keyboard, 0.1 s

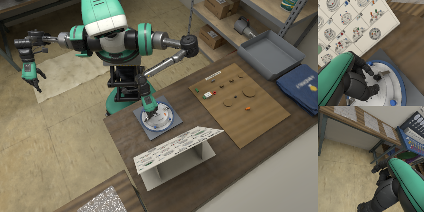R -690 857 651, 0 100 0, 2 0 -100, 55, tips 15 -1 125, 15 94 125, 6 43 74, -10 40 66, -22 39 60. L -91 989 519, 1 100 0, -39 1 92, 12, tips 15 -28 125, 15 -66 126, 6 -43 74, -10 -41 65, -22 -40 59. Base. Camera 1870, -3 87 50, 100 3 0

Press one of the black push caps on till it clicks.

R> x1 L> f1 w2
